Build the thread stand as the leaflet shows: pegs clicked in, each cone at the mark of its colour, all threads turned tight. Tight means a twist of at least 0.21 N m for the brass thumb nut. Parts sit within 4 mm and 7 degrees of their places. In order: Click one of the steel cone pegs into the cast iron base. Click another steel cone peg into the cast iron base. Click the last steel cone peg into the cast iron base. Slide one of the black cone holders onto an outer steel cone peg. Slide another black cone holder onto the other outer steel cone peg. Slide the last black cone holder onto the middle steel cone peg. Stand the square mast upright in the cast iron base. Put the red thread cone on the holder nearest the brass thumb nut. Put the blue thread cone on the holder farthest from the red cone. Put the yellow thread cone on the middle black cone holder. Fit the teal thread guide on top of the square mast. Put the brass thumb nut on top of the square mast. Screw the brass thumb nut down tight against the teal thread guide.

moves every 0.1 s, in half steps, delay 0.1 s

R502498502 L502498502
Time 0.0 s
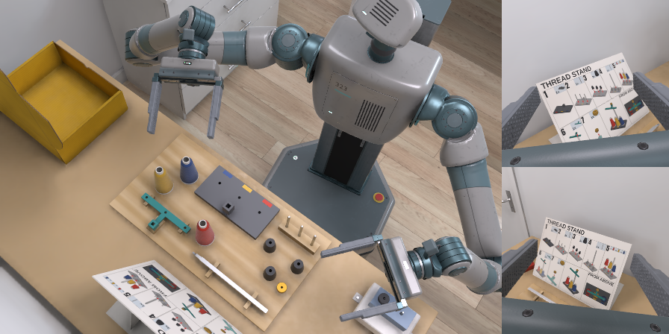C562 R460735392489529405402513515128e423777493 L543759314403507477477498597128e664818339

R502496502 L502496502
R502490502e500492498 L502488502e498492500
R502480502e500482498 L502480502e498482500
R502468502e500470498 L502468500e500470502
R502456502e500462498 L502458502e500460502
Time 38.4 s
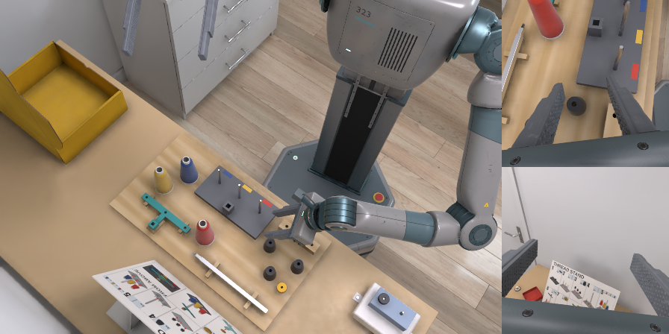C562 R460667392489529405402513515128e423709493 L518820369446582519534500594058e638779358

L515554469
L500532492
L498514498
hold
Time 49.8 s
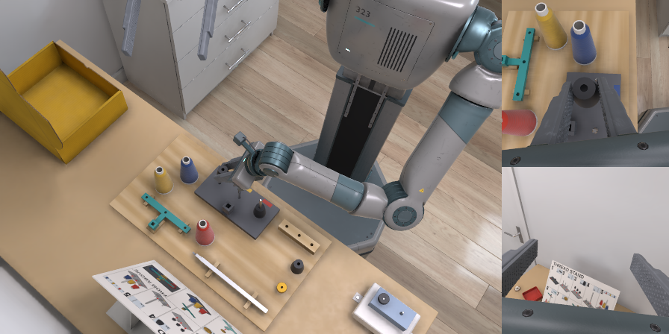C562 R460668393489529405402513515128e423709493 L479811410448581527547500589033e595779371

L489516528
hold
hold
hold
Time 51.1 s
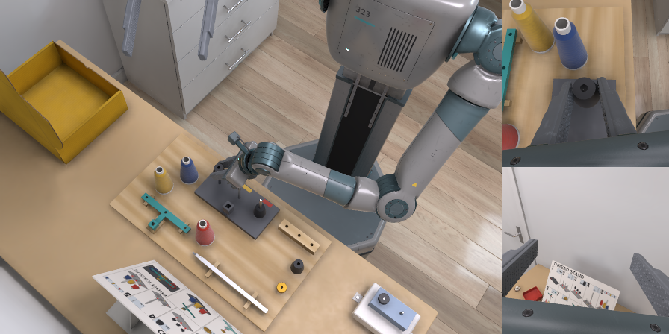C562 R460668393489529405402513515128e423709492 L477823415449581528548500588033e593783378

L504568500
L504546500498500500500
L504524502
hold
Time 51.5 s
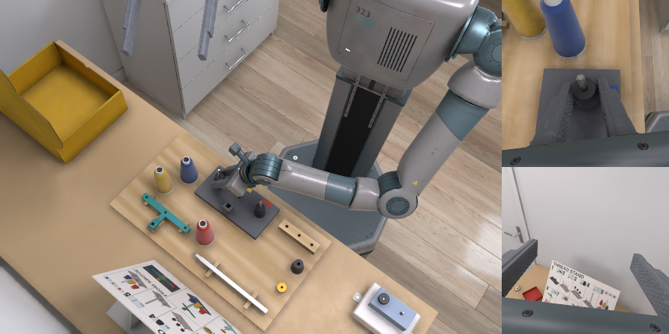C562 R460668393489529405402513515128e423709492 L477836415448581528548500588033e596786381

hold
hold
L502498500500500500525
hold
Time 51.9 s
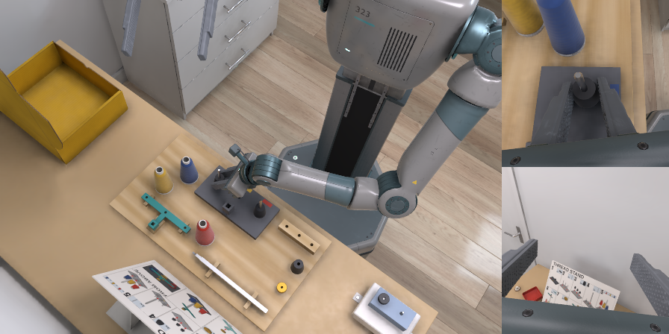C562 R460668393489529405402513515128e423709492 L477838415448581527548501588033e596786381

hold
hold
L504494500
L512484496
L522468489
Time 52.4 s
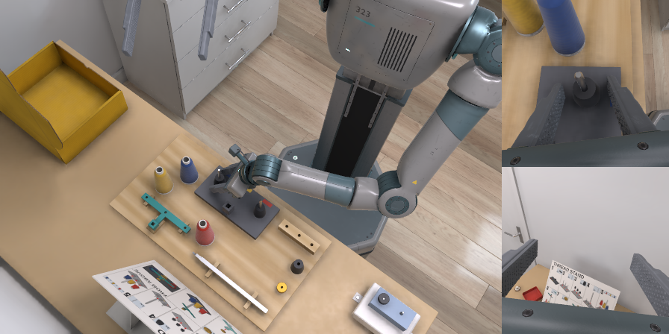C562 R460668393489529405402513515128e423709492 L477838415448581527548501588058e596786381

L539446479500498500500
L555426466502496500500
L570418449500490500500
L578416435500486500500
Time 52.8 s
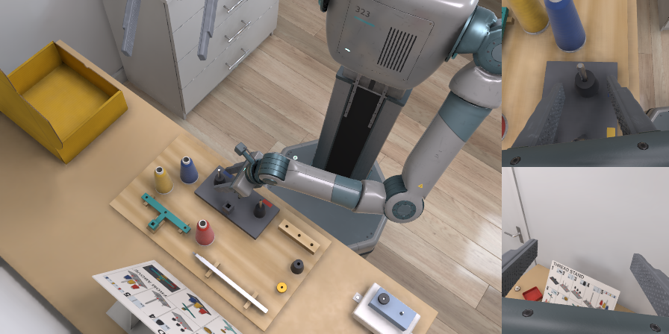C562 R460668393489529405402513515128e423709492 L482830412448581527547501588058e600786377

L581422425500482500500
L583430417502480498500
L585438413502480498500e576488457
L589444411500478498500
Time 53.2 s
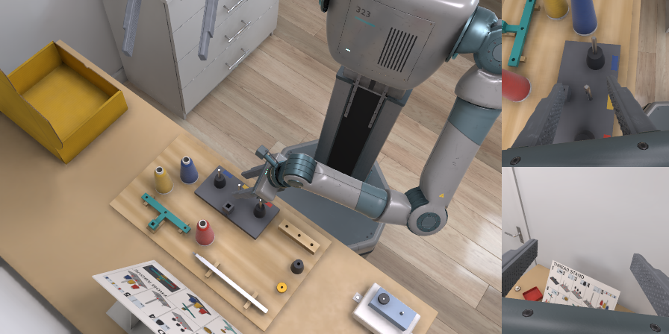C562 R460668392489529405402513515128e423709493 L495817400445581522538501593058e613784368

L591456409500478500500
L593470405500476500500
L595492402500476498500
L595508402500476498500
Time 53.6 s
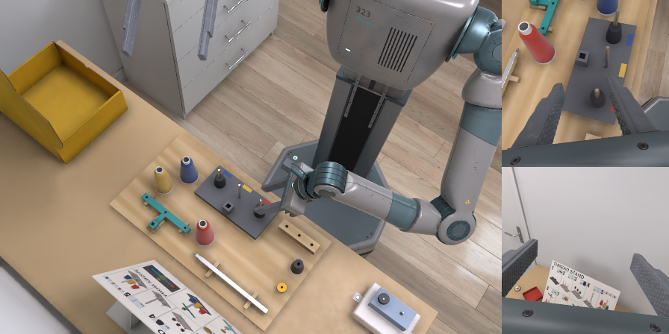C562 R460668393489529405402513515128e423709493 L510809384443581515525500597058e629782362

L593528405500478498500
L591542409500478500500
L589556411500478500500
L587562413500480500500
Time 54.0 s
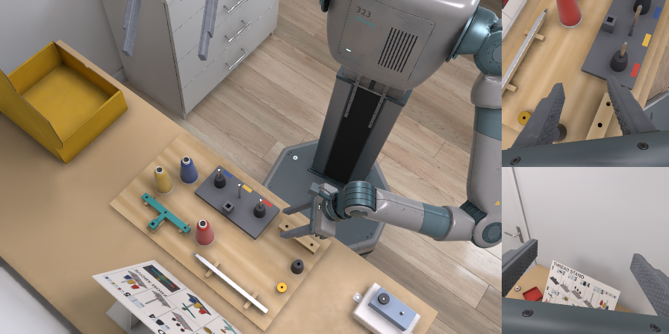C562 R460668392489529405402513515128e423709493 L526812367443582507512500599058e647780360

L577568417500482500500
L565570426500484500500
L540564447500488500500
L517550467
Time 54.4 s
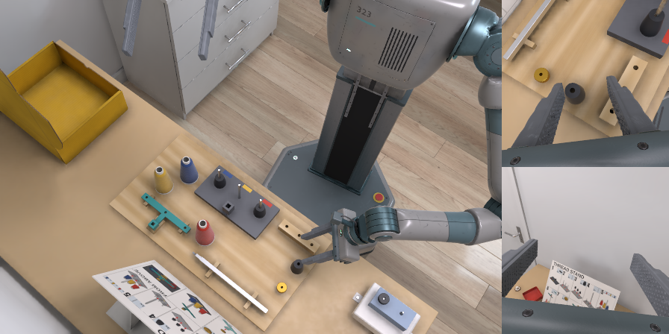C562 R460667393489529405402513515128e423709493 L540824353442582501501499600058e663778363

L499528486
hold
hold
hold
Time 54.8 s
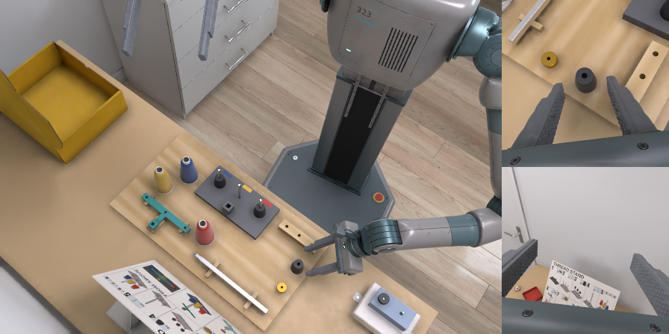C562 R460668392489529405402513515128e423709493 L541830349442582500498499600058e664779364

hold
L494512502
L486524503498500498500
L472542503
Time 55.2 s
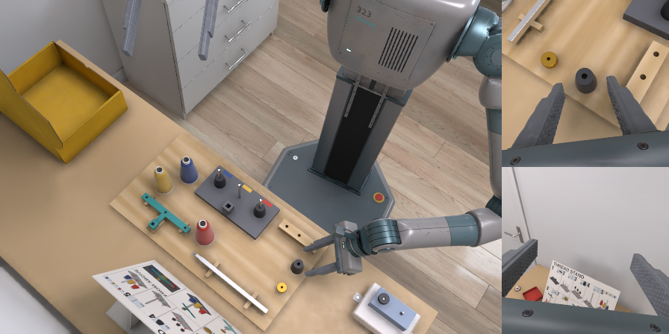C562 R460667392489529405402513515128e423709493 L541831349442582499498499600058e664779364

L466550501
L466548501
L474538501
L486522501
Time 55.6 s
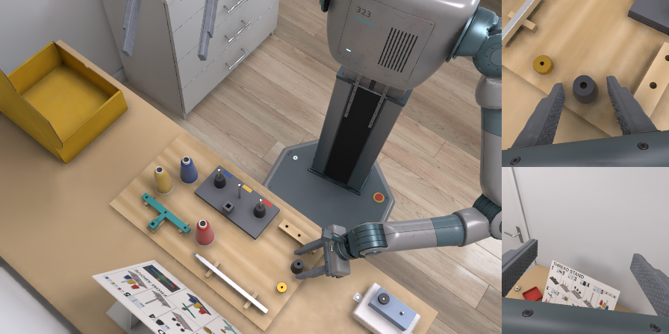C562 R460668392489529405402513515128e423709493 L535840349443582499498500600058e658782366

hold
hold
hold
L502498502500500500460
L502498502500500500460
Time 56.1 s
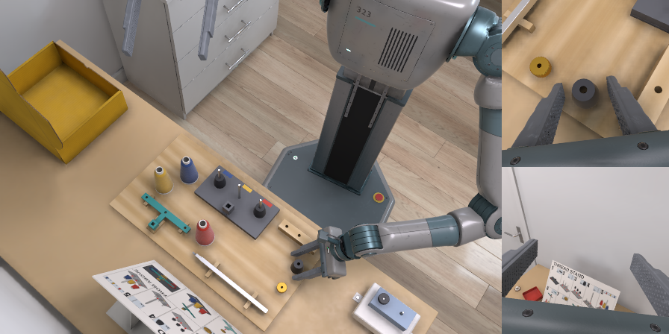C562 R460667393489529405402513515128e423709493 L534842349443582499498500600058e656783367

L502498502500500500460
L504498500498500500490
L502496500498500502490
L502484502500500502490
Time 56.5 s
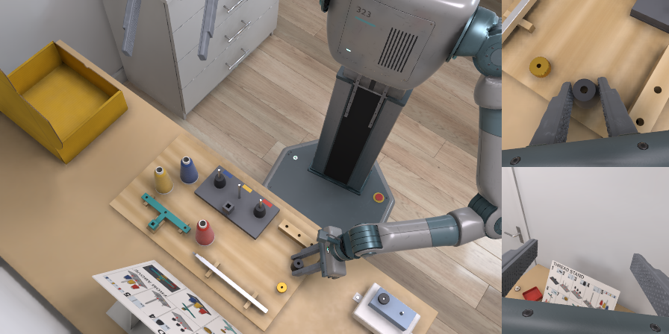C562 R460668392489529405402513515128e423709493 L534842349443582498498500600035e656783367

L498468506
L487446520500504500500
L471430541500512500500
L454420562500518500500
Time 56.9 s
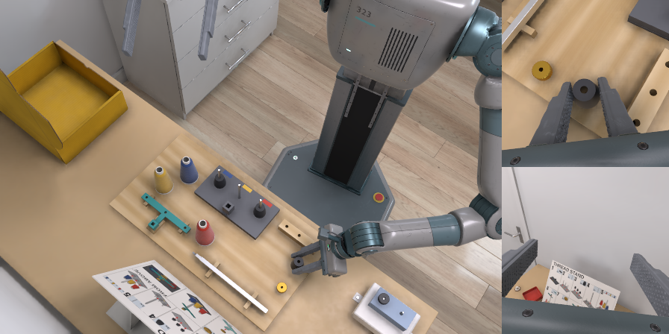C562 R460667392489529405402513515128e423709493 L533838350443582499498500600035e656783366

L445418574500524500500
L439420584500526500500
L437424586500528500500
L435430590502528500500
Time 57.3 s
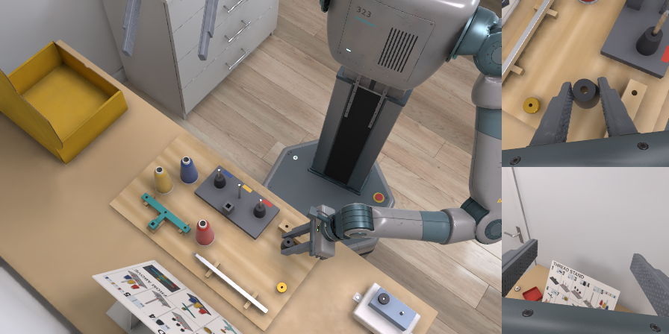C562 R460668392489529405402513515128e423709493 L524824361443582505510501599035e647782363

L433438592502530500500
L431450597502530500500
L430460599500530500500
L428474603500528500500
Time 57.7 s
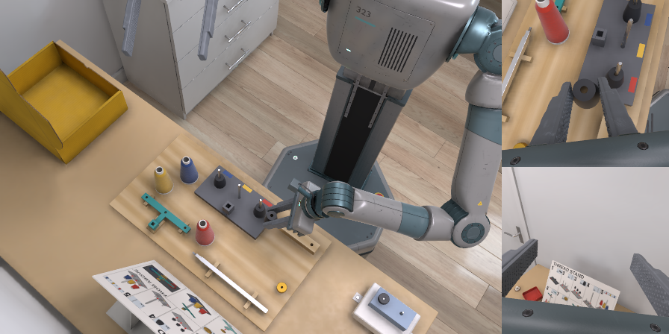C562 R460668392489529405402513515128e423709493 L512813377445582515527500596035e631781360

L426486603500526500500
L428496599500522500500
L435504590500520500500
L452512568500514502500
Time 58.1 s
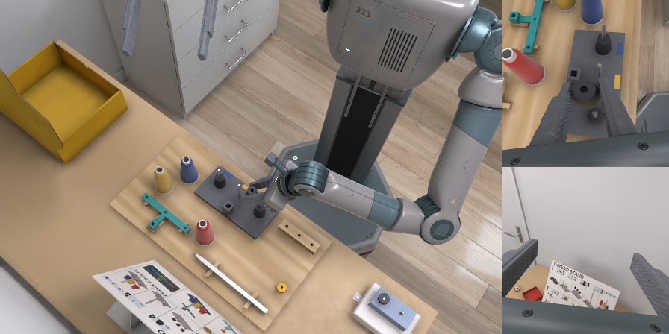C562 R460668393489529405402513515128e423709493 L499810394448582524542500591035e614780363

L472518543
L489516520
hold
L502500502500500500500
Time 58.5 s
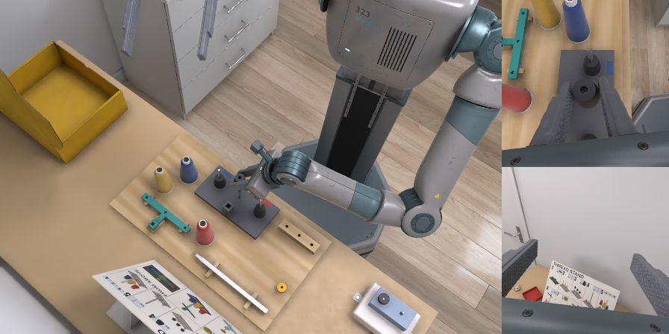C562 R460668393489529405402513515128e423709493 L492813403450582527548500588035e606781367

hold
hold
L502506500
L504514498
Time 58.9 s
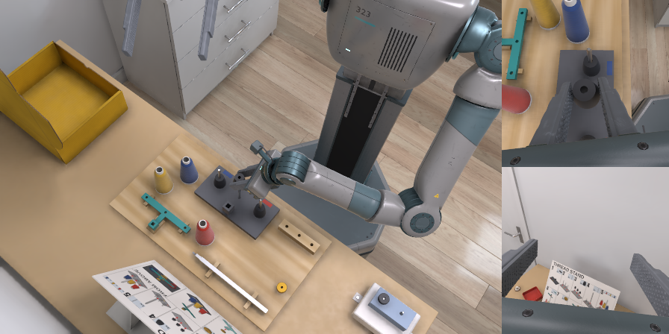C562 R460668392489529405402513515128e423709493 L491814403450582527548500588035e606781367

L504524498
L504534498
L504556500
L504576502
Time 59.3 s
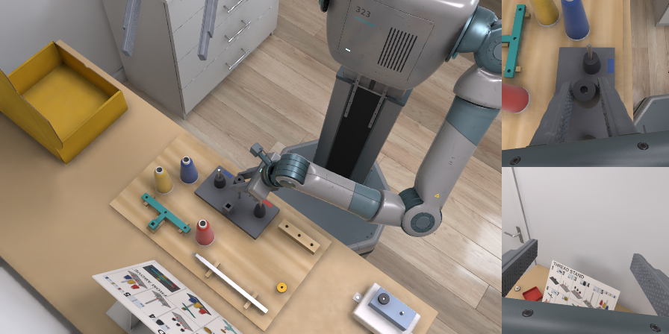C562 R460668393489529405402513515128e423709493 L491817403450582527548500588035e607782368

L504588502
L504586500
L504568500
L504548500
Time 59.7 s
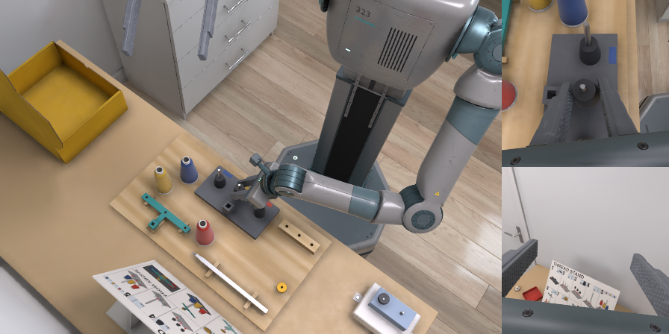C562 R460668393489529405402513515128e423709493 L492831403450582527548500588035e609785371

L502524502
hold
hold
hold
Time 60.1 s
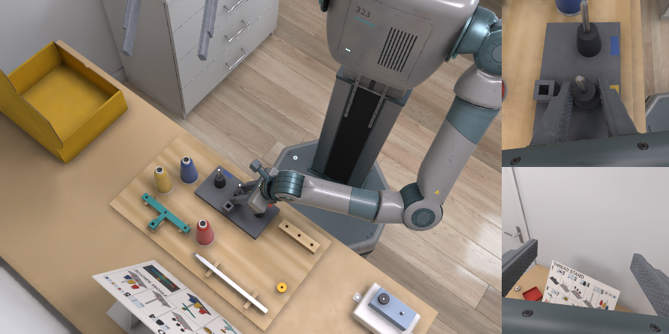C562 R460668393489529405402513515128e423709493 L492838403450582527548500588035e610787373

R504498500500500500460 L504498500500500500517
R504498502500500500460
R504498502500500500460
R504498502500500500460
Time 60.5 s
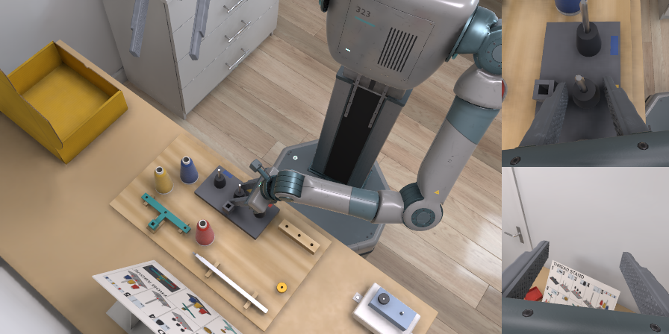C562 R460668392489529405402513515088e423709493 L492838403450582527548500588052e610787373

R506498502500500500460
R504498500500500500479
hold
R504496500
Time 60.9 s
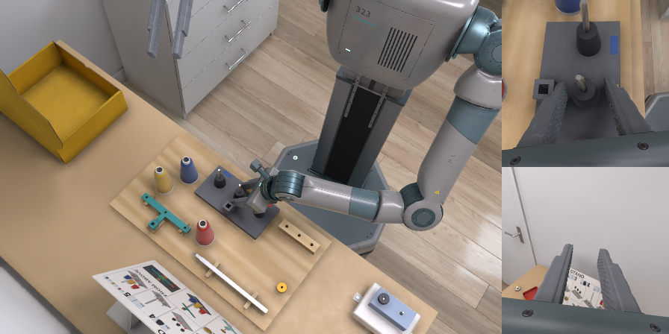C562 R460668393489529405402513515034e423709493 L492838403450582527548500588052e610787373

R504506498500498502500 L506490500
R504520492502496502500 L514478495
R501548480504494504500 L527456485
R501578466506488504500 L541430476500498500500
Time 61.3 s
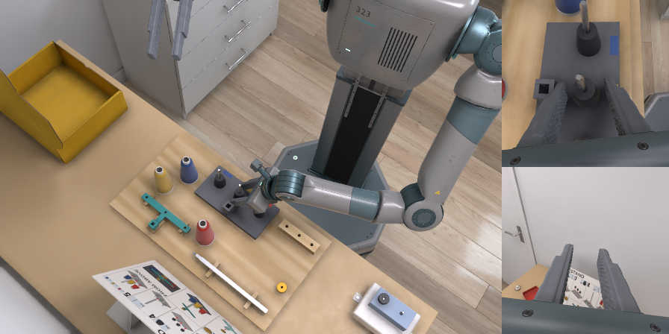C562 R460669392490530405402512514034e423710493 L492836403450582527548500588052e611786373

R498604456508484506500 L553406468500496500500
R498620450510480508500 L559392462500494500500
R496626448512480508500 L560386456502494500500e536472451
R496628448514478507500 L558382456502492500500
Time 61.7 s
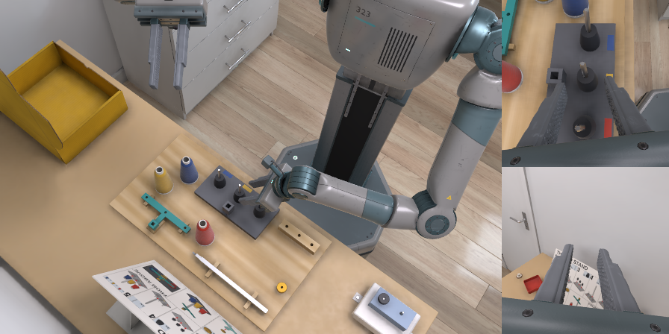C562 R459685385497534406401509506034e425721497 L500823398449582525546501589052e617783366

R498630448514476507500 L560384452502492500500
R496630448514476509500 L562386450500490498500
R498630448514474509500 L570396443500490498500
R500630450514474509500 L576406437500490500500
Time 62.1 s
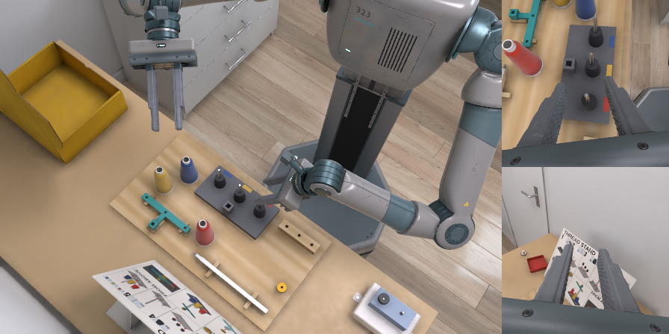C562 R458710375510542410400504491034e429735497 L512801388448582523540500591052e625776355

R504632452516474509500 L585422429500490500500
R510632454516474511500 L593436423502490500500
R514632453516472511500 L599452418502490500500
R516632455516472511500 L603466414500490500500
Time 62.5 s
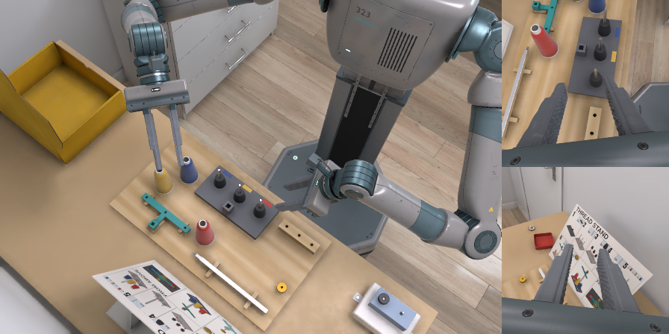C562 R458731367520550416403500477034e432742494 L524789378446582520535500594052e635770349

R520632457516472509500 L605478412500488500500
R525630459516472511500 L605486412500488500500
R529630461516472511500 L607494412500488500500
R533630463516472511500 L607498412500490500500
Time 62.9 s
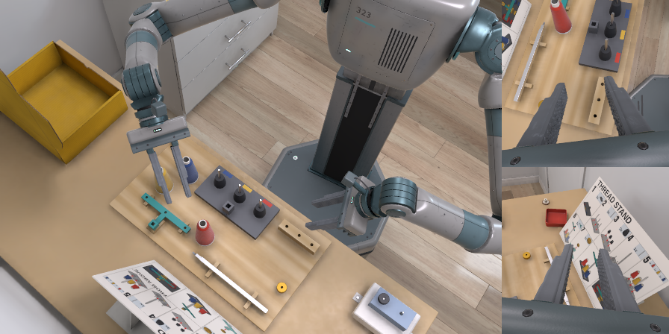C562 R461754359530559425408497461034e435749487 L542784363445582516529500596052e656763346

R537632465516474509500 L607498412500490500500
R541630466516474509500 L605498410500490500500
R543630468516474509500 L605498412500490500500
R545628470514474511500 L607500412500490500500
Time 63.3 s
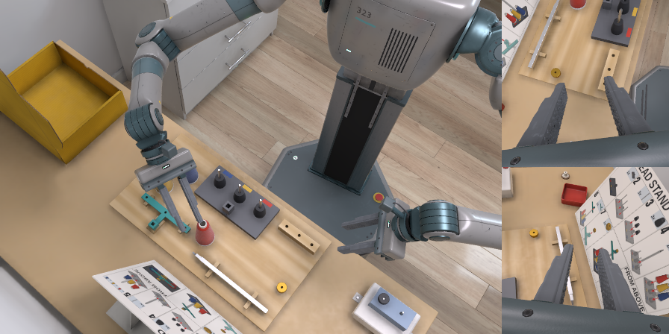C562 R467777352538567437416497446034e439756477 L560784348444582513523500597052e678755348

R545630470514476509500 L605498414500490500500
R545628470514476509500 L601498416500492500500
R545628470514478509500 L585498429500494500500
R543628468512478510500 L566498446500494498500
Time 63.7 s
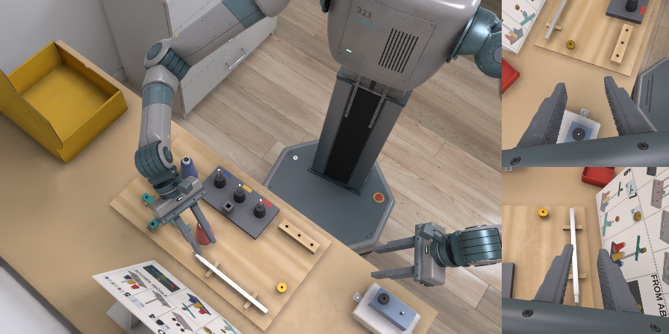C562 R474799347543575449426498433034e445762465 L578784333443582510517500598052e695744353

R543626468510480510500 L541500466
R541620468510482508500 L519498485
R539602473508486506500
R531576479506492504500
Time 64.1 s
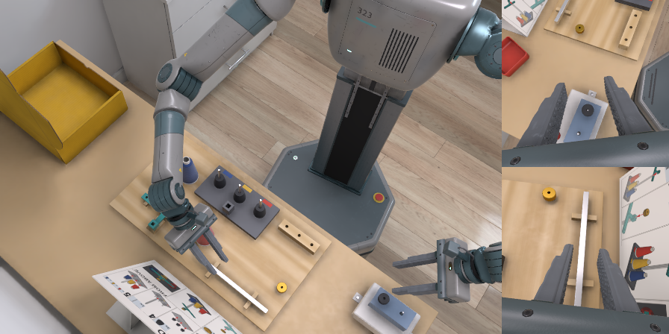C562 R482821341545580461435499424034e454767453 L587784325444582509515499599052e701739355

R522546487
R510520496
hold
R500500502
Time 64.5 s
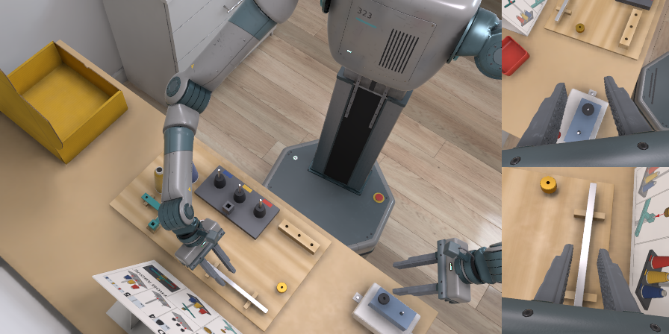C562 R487832338545582465438501422034e459769447 L587784325444582509515499599052e702739355

L500498502
hold
hold
hold
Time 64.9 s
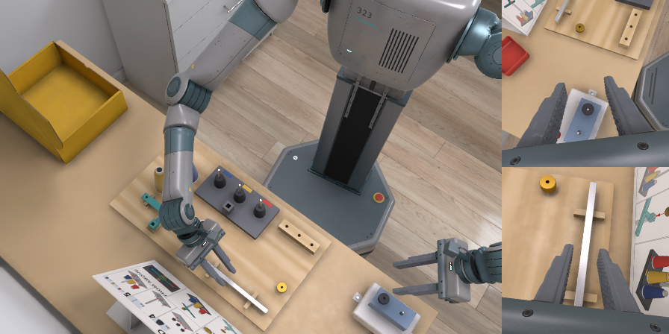C562 R487832338545582464438500422034e459769447 L587784325444582509515499599052e702739355

R500494504 L498498504
hold
hold
L498498504
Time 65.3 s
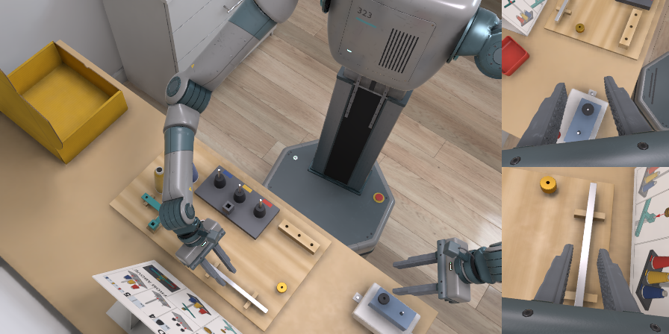C562 R487832338545582464438500422034e459769447 L587784325444582509515499599052e702739355

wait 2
R504510498
R510522494e521512485
R520538487
R523546483500498502500
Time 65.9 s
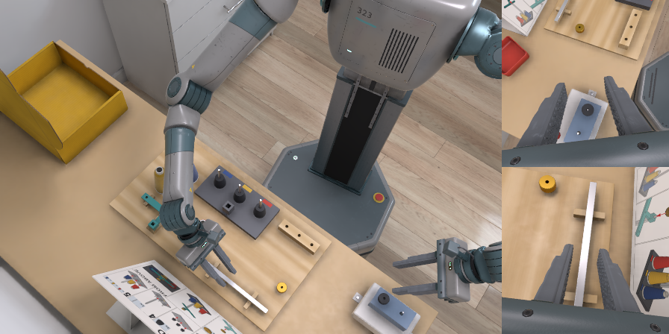C562 R487834337545582464438500422034e460770446 L587784325444582509515499599052e701739355

R521544483
R518534487
R510518494
hold
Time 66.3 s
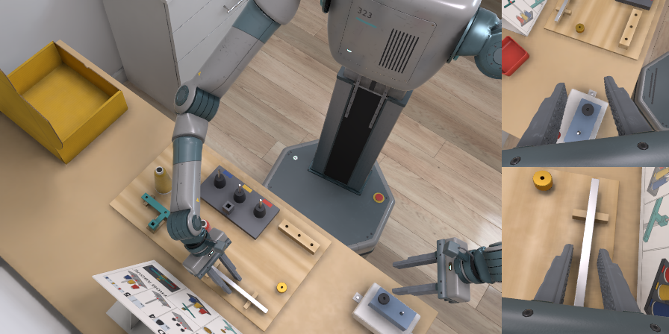C562 R491841334545582465439500421034e465772442 L587784325444582509515499599052e701739355

hold
hold
hold
R500498502498500500466
hold
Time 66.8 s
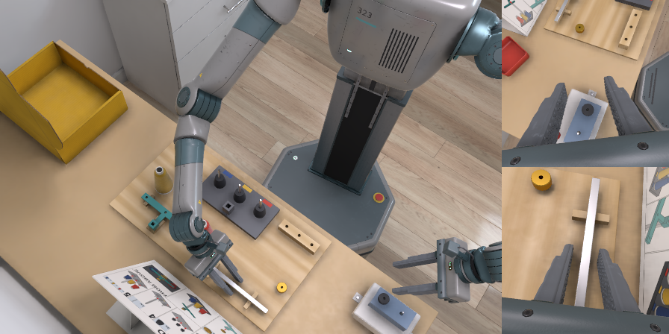C562 R492842334545582465439500421034e466773442 L587784325444582509515499599052e701739355

hold
hold
R498490502
R498474502
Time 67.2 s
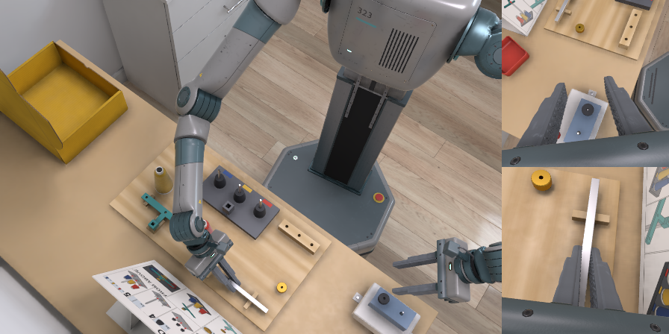C562 R492842334545582464439499421011e466773442 L587784325444582509515499599052e701739355

R492448504504506496500
R484424507512514490500
R474410511519524483500
R466406513523530481500
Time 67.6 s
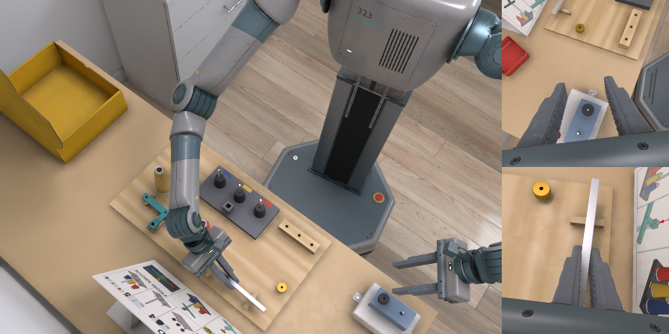C562 R490834334546582465435504424011e463771443 L587784325444582509515499599052e701739355

R459410516525532479500
R459414516525532479500
R456418514525534479500
R458422514527534479500e480470489
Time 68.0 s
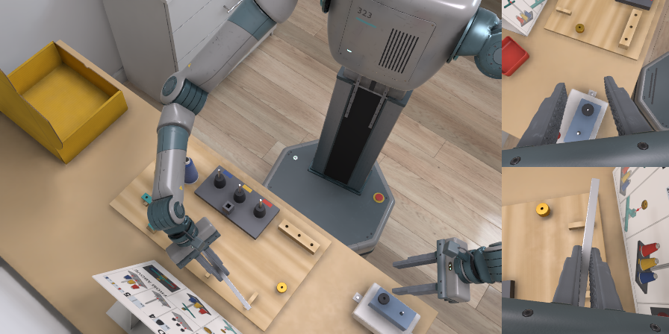C562 R483819336549581468423523440011e457765443 L587784325444582509515499599052e701739355

R460424513527534477500
R460426513527532477500
R462428513525532479500
R462428513525534479500
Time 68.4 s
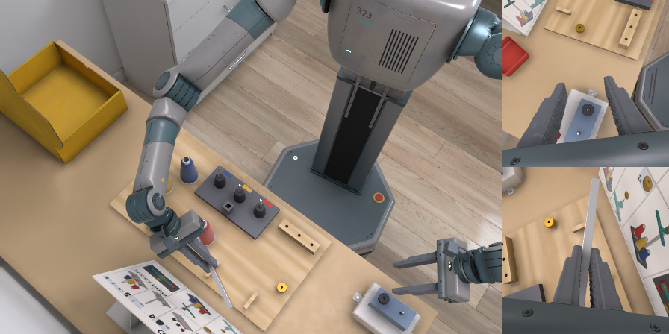C562 R476806338553580471417541462011e453760442 L587784325444582509515499599052e702739355

R464430513525534479500
R464430513525534479500
R465432515527534479500
R465432515527534479500
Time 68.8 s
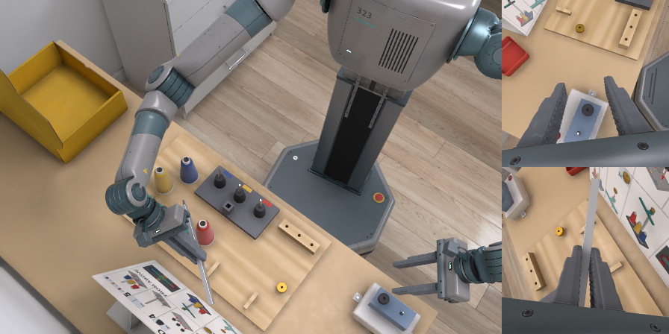C562 R470794340557577472418556486011e449754442 L587784325444582509515499599052e702739355

R465434517527534479500
R467436519525532479500
R467436523525532479500
R467438525525532479500
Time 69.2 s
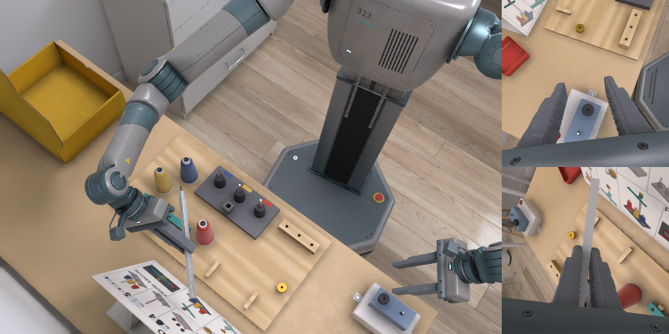C562 R463782343561574473427566515011e444748442 L587784325444582509515499599052e702739355

R467440529525534477500
R469442533525534477500
R471446539525534479500
R474450545527534479500e485490527
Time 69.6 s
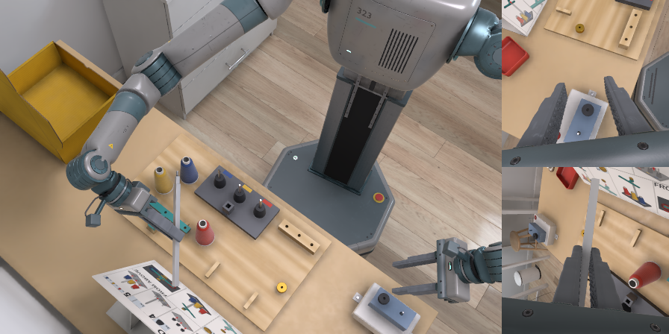C562 R458773347565571471439571537011e442745445 L587784325444582509515499599052e702739355

R476458551527534479500
R478466559527534477500
R484476565525532479500
R491488570525532479500
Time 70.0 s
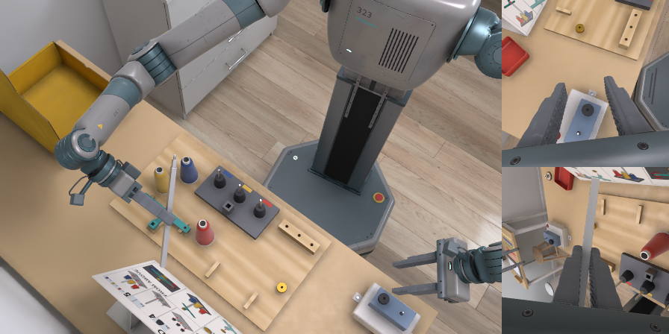C562 R454767355567568469458569559011e438744452 L587784325444582509515499599052e702739355

R501498570525532477500
R509510570525534477500
R518516565525534477500
R526526563527534479500
